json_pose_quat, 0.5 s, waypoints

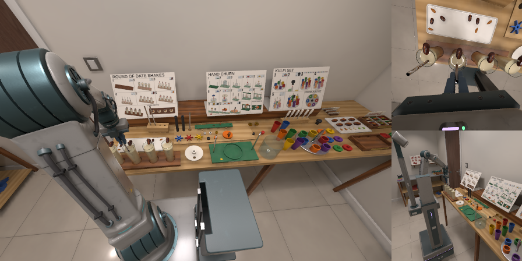R 236 -371 223, 0 1 -100, -98 -22 0, 7. Base. Head -95 47. Camera -83 70 736, -6 -69 -73, -100 8 0
{"arm": {"position": [0.236, -0.371, 0.223], "rotation": [0.002, -0.780, 0.626, 0.003], "gripper": 0.007}, "base": [0.000, 0.000, 0.000], "head": [-1.654, 0.812]}

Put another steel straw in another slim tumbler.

{"arm": {"position": [0.236, -0.372, 0.239], "gripper": 0.020}, "head": [-1.651, 0.812]}
